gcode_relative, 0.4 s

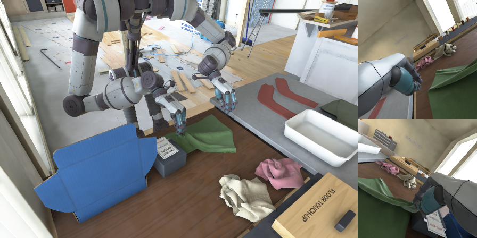R 539 -81 113, 39 0 -92, 92 0 39, 0, tips 21 50 152, 30 63 154, 5 62 153. L 543 205 113, 40 1 -92, -92 0 -40, 0, tips 20 -51 152, 31 -65 155, 6 -63 154. Base. Camera 1116 -518 736, -63 47 -61, 58 82 3

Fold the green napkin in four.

T1 G91 G1 X-1.7 Y0.0 Z1.0 A0.0 B-0.3 C0.1 S0.0
T2 G91 G1 X-1.5 Y0.3 Z0.2 A0.0 B0.0 C0.0 S0.4
